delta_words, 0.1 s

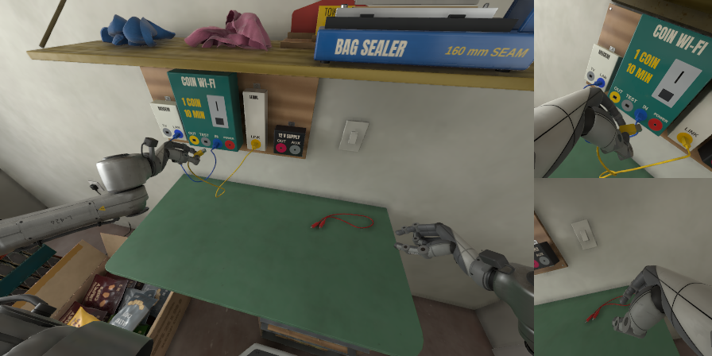R 358 459 265, -63 67 40, 54 0 84, 15, tips 15 29 134, 16 73 135, 7 47 80, -11 43 71. L -234 371 522, 73 51 45, 52 1 -86, 3, tips 17 -36 122, 19 -63 123, 7 -48 68, -11 -47 60. Base. Head 13 42. Camera 671, 0 67 74, 100 0 0

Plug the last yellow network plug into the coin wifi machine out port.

R right 0 tipaway 0 close 1t500499500i500500500m500500500r500500500 L left 35 up 2 away 22 tipnear 5 ccw 13 tipleft 2 close 3t503479491i504519489m500500500r500500500 B500500500 E500500
